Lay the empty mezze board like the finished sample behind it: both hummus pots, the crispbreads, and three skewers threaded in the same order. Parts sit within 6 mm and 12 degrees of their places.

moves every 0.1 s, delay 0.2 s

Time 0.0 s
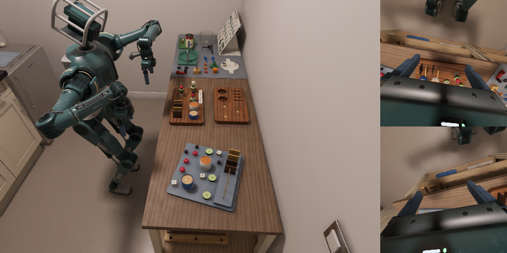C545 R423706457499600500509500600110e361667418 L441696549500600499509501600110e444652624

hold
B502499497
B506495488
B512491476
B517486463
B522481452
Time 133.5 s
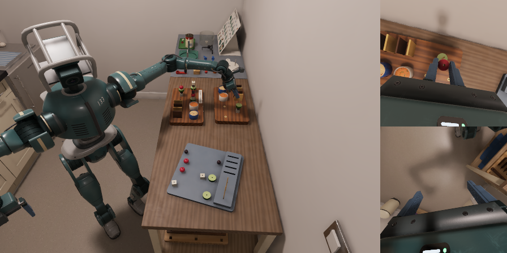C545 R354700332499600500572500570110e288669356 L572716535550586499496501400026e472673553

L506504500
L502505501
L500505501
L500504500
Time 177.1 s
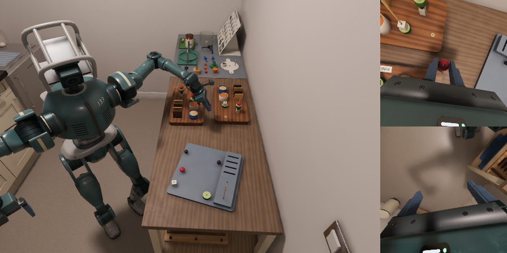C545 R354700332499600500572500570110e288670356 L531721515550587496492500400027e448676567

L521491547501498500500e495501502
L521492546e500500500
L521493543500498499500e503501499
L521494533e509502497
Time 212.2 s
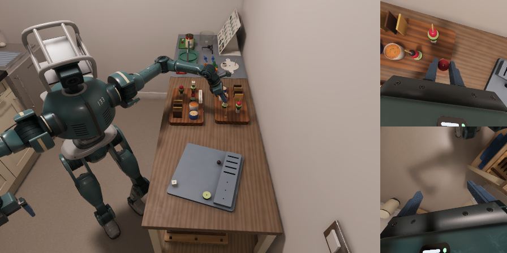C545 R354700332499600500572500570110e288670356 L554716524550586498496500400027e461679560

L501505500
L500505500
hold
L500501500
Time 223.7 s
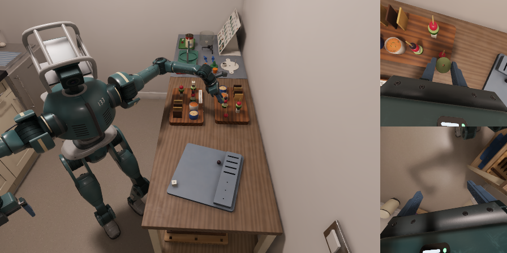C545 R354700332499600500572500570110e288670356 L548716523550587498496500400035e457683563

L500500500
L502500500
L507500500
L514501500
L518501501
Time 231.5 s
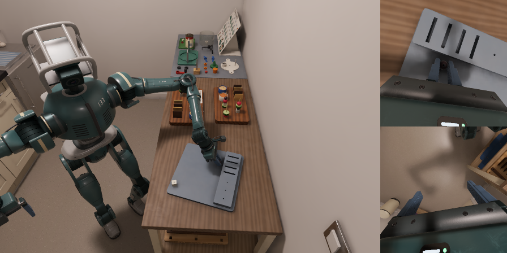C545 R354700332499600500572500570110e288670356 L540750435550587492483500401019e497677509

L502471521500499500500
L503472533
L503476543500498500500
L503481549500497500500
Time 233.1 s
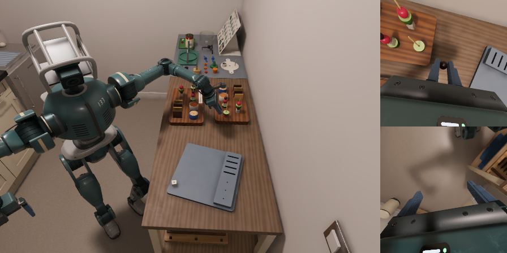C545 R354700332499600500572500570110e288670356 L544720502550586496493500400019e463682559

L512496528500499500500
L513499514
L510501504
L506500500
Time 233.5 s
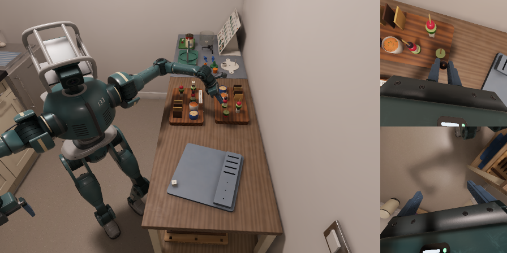C545 R354700332499600500572500570110e288670356 L547716521550586498496500400019e458684562

L502500500
hold
hold
hold
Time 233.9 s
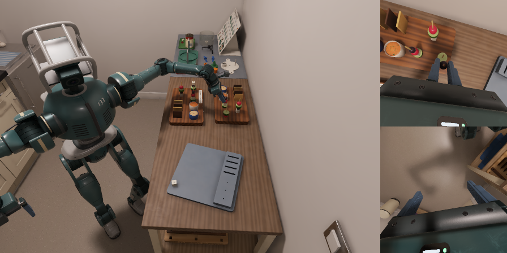C545 R354700332499600500572500570110e288670356 L551716523550586498496500400019e459683561

hold
L500500499
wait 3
L506501500
L512501501
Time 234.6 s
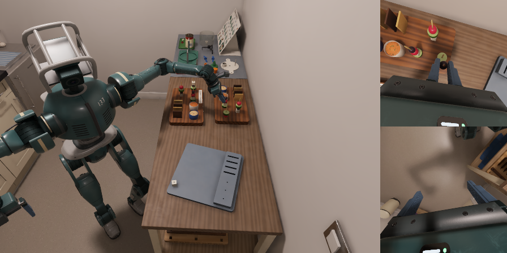C545 R354700332499600500572500570110e288670356 L551716523551586499496501400019e459683561

L515501501
L514501501
L509503500
L504504500
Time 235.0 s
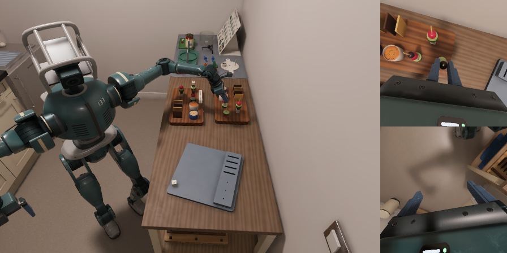C545 R354700332499600500572500570110e288670356 L555717523550586499496500400019e462682560

L501505500
L501505500
L500503500
hold
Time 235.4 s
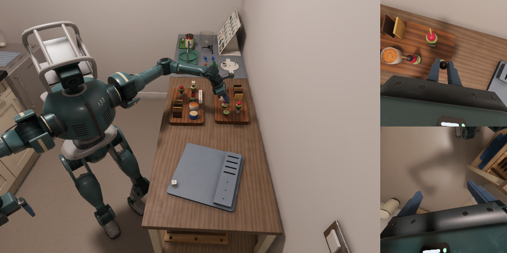C545 R354700332499600500572500570110e288670356 L557718524550586499496501400019e464682559

hold
hold
L500508500
L500516499
L500524499
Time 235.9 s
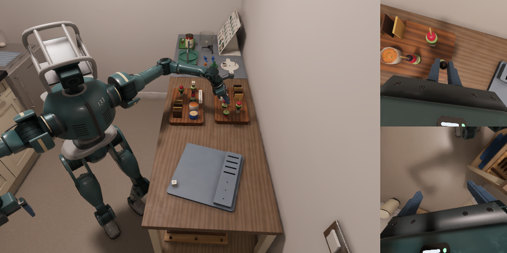C545 R354700332499600500572500570110e288670356 L557719524551586499496501400019e464682559

L500529499e498503501
L500528500
L500524500
L500517499
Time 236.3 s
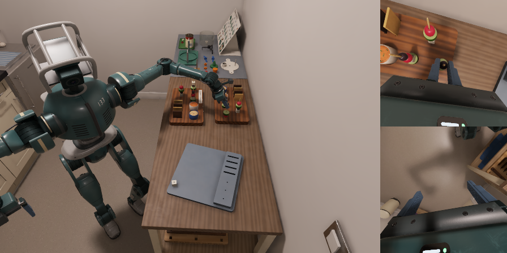C545 R354700332499600501572500570110e288670356 L557729523550586499496501400019e463682559

L500510499
hold
L500501500
hold
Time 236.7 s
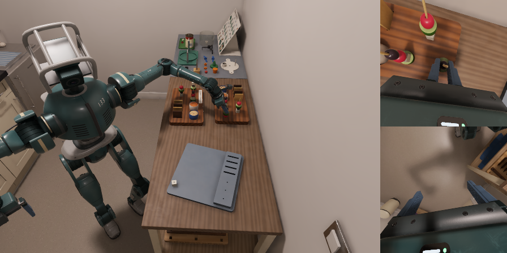C545 R354700332499600500572500570110e288670356 L557736523551586499496501400019e464682559

hold
L500501500500500500512
hold
hold
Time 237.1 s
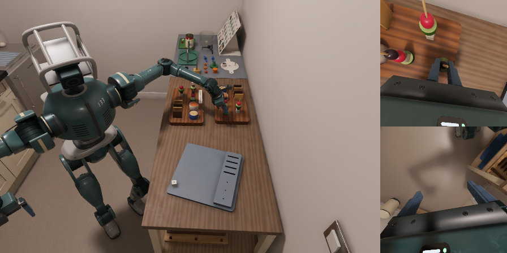C545 R354700332499600500572500570110e288670356 L557736523551586499496501400019e464682559

hold
L496496500
L488489500
L479484498
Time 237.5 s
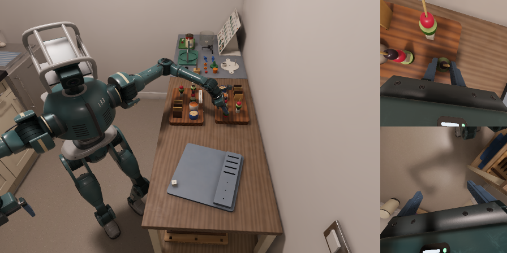C545 R354700332499600500572500570110e288670356 L557737523551586499496501400031e464682559

L472483494e481507510
L467486485500499501500e482507509
L462492474e489503505
L461497465500499500506e494499503
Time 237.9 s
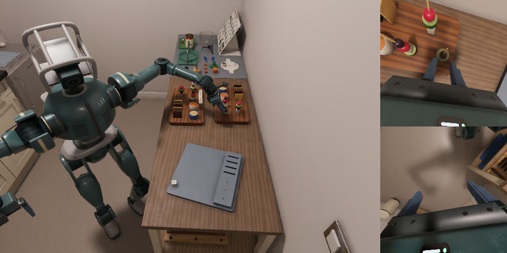C545 R354700332499600500572500570110e288670356 L549731522551586499496501400031e457683562

L462500460500498500500e502499499
L466501456e512498494
L471502454500498501500
L474502452500498501500
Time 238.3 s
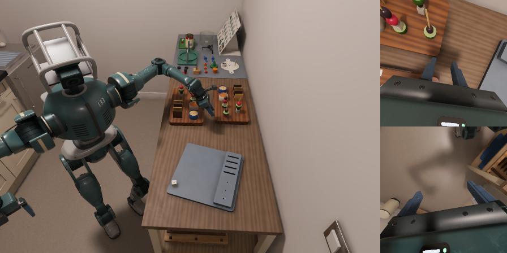C545 R354700332499600500572500570110e288670356 L533728508551586500499501400037e455684564

L476503451500498500500
L478503450500498500500
L478503449
L478504449500498501500
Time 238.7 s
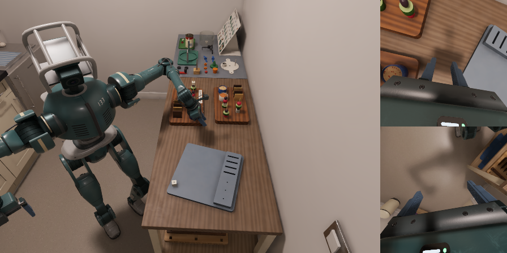C545 R354700332499600500572500570110e288670356 L521729487551586501501501400037e467680557

L478504450
L479503450499498500500e535487445
L479503450499498500500e531485441
L479503449500498500500
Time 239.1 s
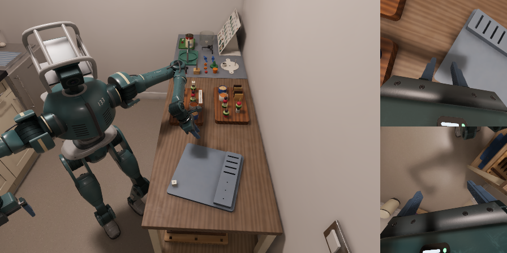C545 R354700332499600500572500570110e288670356 L511731465550586503504501400037e485675538

L478504449500498500500
L478503449499498500500
L478503450499498500500e506496437
L477504450500498500500
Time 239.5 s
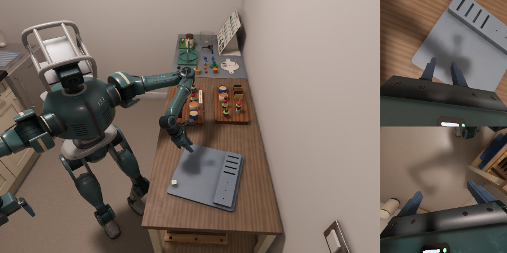C545 R354700332499600500572500570110e288670356 L502732442551586504507501400037e497670510

L477504450
L476506451500499501500
L476509454499498501500
L480513463
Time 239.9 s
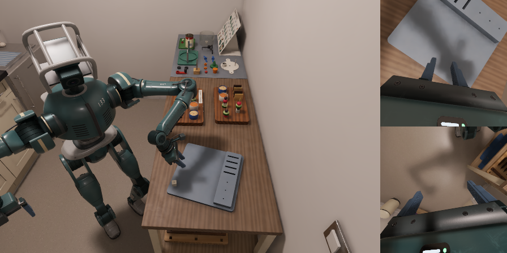C545 R354700332499600500572500570110e288670356 L492734420551586506510501401037e497670482

L488516478
L495514490e495506487
L499507497e497500494
hold
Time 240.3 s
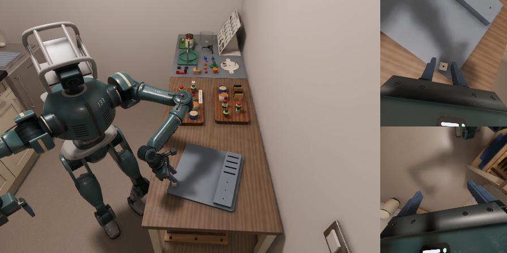C545 R354700332499600500572500570110e288670356 L483739405550587507512500401037e493674464

hold
hold
hold
L500506500
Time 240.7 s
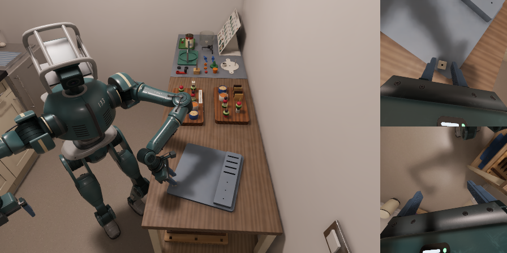C545 R354700332499600501572500570110e288670356 L483741404550586506512500401037e492674463

L499512500500500500497
L499515500
L500515500500500500497
L500513500
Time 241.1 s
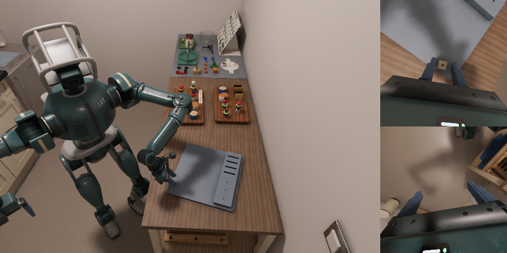C545 R354700332499600500572500570110e288670356 L483743404550587506512500401037e492675463

L500511500
L500506500
L500502500
hold
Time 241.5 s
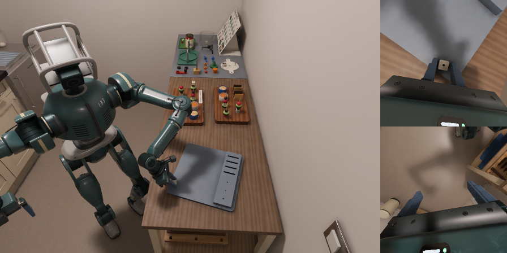C545 R354700332499600500572500570110e288670356 L483749404550586506512500401031e492678462

L500500500500501500497
hold
hold
L500500500500500500497
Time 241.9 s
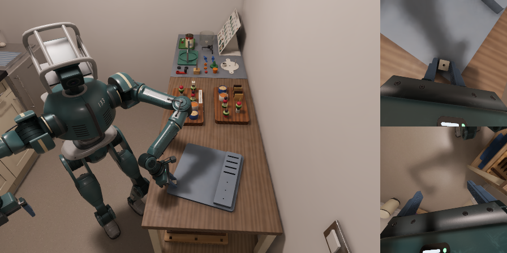C545 R354700332499600500572500570110e288670356 L483750404550586506512500401029e492679462

hold
L500500500500500500497
hold
L500500500500500500497
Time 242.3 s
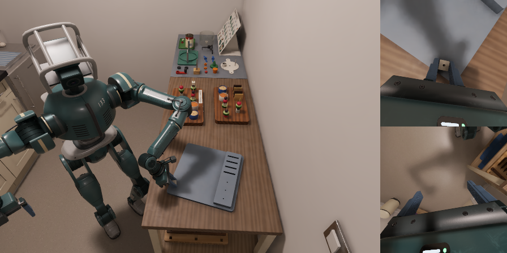C545 R354700332499600500572500570110e288670356 L483750404550586506511500401022e492679462

hold
hold
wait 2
L500490500
L501480503
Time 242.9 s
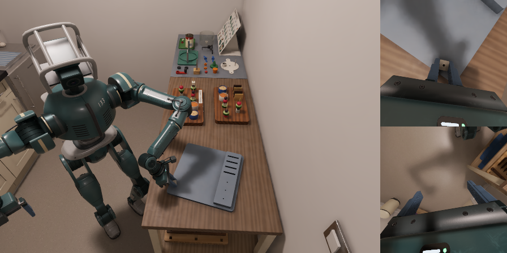C545 R354700332499600500572500570110e288670356 L483750404550586506511500401020e492679462

L506473512
L512472522
L517475532500501500500
L521480540
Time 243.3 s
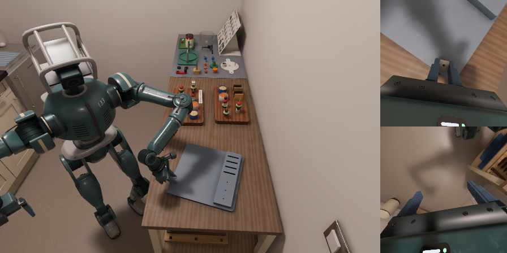C545 R354700332499600501572500570110e288670356 L484743406550586506511500401020e493675466

L523484544500501500500e509488553
L523487545500502500500
L523490545501502500500
L524492546501501500500
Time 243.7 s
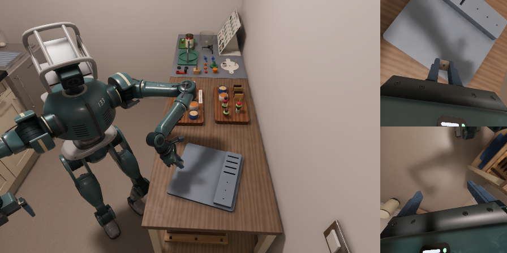C545 R354700332499600501572500570110e288670356 L493733422550586505510500400020e498669486

L524492546500501500500
L524492546500502500500
L524492546
L524493546501501500500
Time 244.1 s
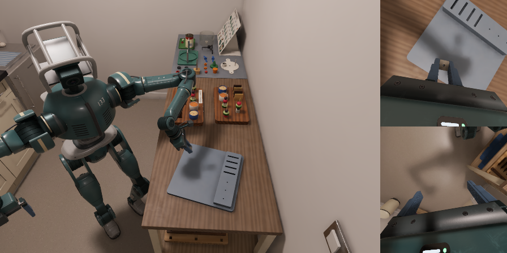C545 R354700332499600501572500570110e288670356 L503729442550587503507500400020e496669512

L524492545501502499500
L524492545500502500500
L524492546500501500500
L524492546500501500500e465515537
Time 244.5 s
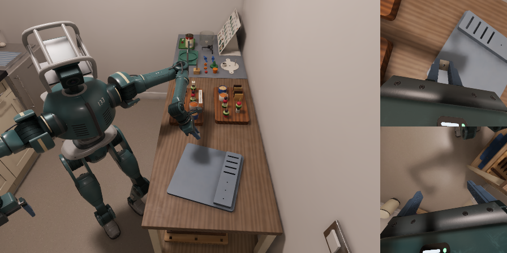C545 R354700332499600501572500570110e288670356 L514726463550586502504500400020e486673536

L524492545500502500500e467517531
L524492545500502500500e468516527
L524493546501502499500e472512520
L524492546501502499500e475511516
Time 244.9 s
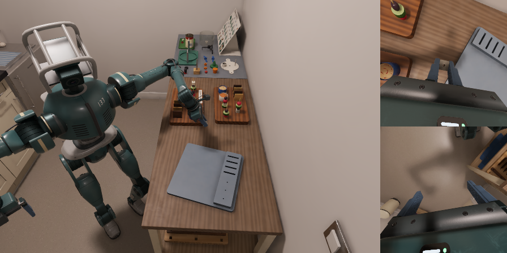C545 R354700332499600501572500570110e288670356 L524722483550587501502500400020e472679553

L524492546e479510512
L524492545500501500500e483508509
L524493545500502500500e486506507
L524493542e492503504
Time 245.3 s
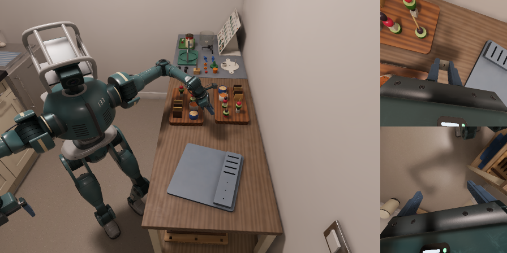C545 R354700332499600501572500570110e288670356 L534719503550586500499500400020e460685560

L523495533501501500500e500500500
L522498521e506498497
L517500510
L511501503
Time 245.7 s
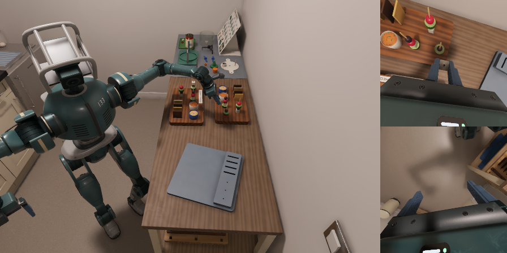C545 R354700332499600501572500570110e288670356 L545716521550587499497500400020e457686562

L506500500
hold
hold
hold
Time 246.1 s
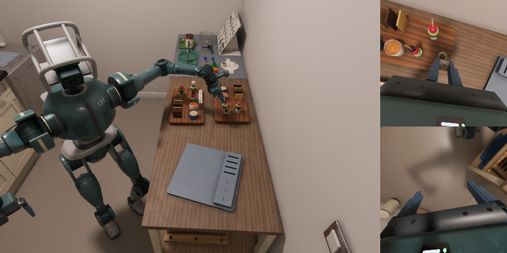C545 R354700332499600500572500570110e288670356 L550716523550587499497501400020e459685561

L506501499
L512501499
L515501499
L515501499
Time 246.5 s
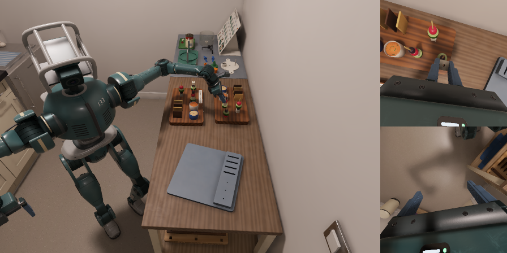C545 R354700332499600500572500570110e288670356 L552716523550586499497501400020e460685561

L511502499
L505504500
L501505500
L500505500
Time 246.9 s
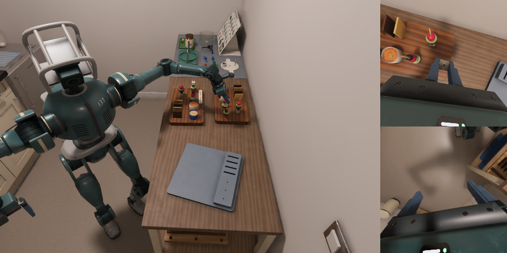C545 R354700332499600500572500570110e288670356 L557717523550587499497501400020e464683558

hold
L500501500
hold
hold
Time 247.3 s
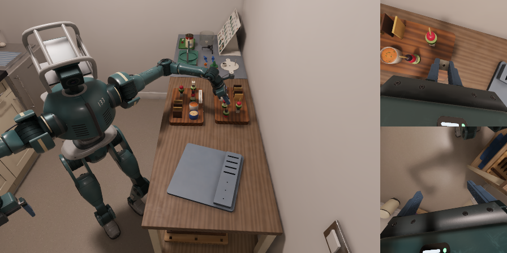C545 R354700332499600500572500570110e288670356 L557719523550586499497501400020e464683558

L500508500
L500517500
L500524500
L499526500e496504502
L499520500
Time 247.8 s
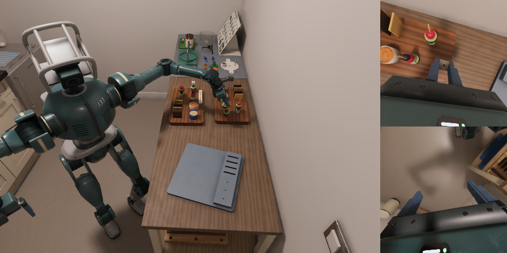C545 R354700332499600500572500570110e288670356 L558724523550586499497501400020e464683558

L500511500
hold
L500501500
hold
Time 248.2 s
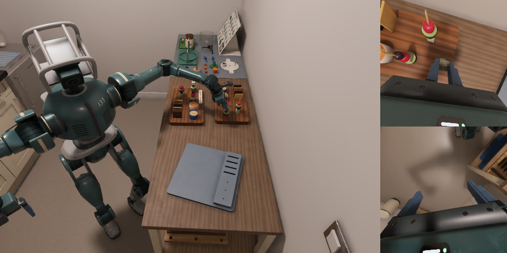C545 R354700332499600500572500570110e288670356 L557731523550586499497501400020e463683559

hold
hold
L500501501500501500512
hold
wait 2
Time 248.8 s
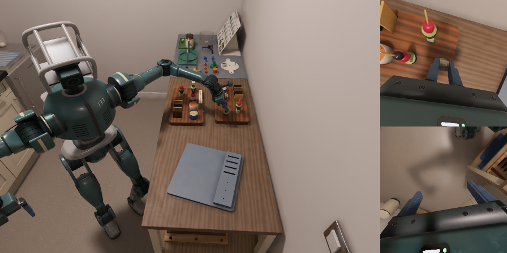C545 R354700332499600500572500570110e288670356 L557731523550586499496501400026e463683559

L497496499
L491491500
L482483501
L473474501
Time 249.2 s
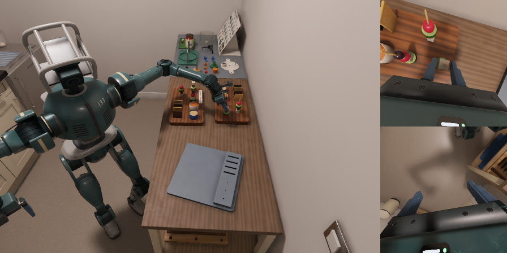C545 R354700332499600500572500570110e288670356 L557731523550586499496501400032e463683559

L468468501
L467465501e480508509
L468465501500500500537e484508506
L470466501e488506504
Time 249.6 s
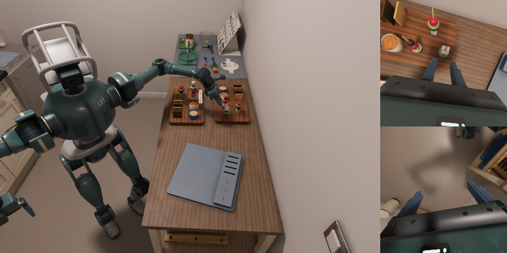C545 R354700332499600500572500570110e288670356 L544719523551586499496501400032e455685563

L474473501
L481484501
L486495500
L487503500
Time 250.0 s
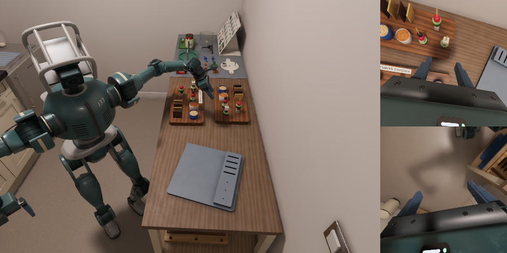C545 R354700332499600500572500570110e288670356 L532706524551586499496501400061e449688565

L490505500
L495503500
hold
hold
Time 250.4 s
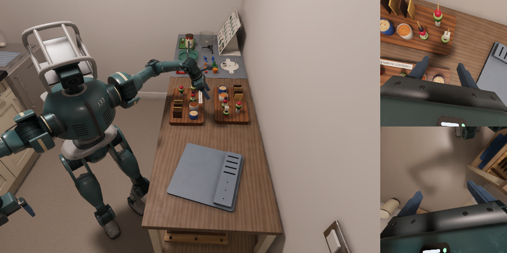C545 R354700332499600500572500570110e288670356 L527706524551586499496501400069e445689567

hold
hold
hold
hold
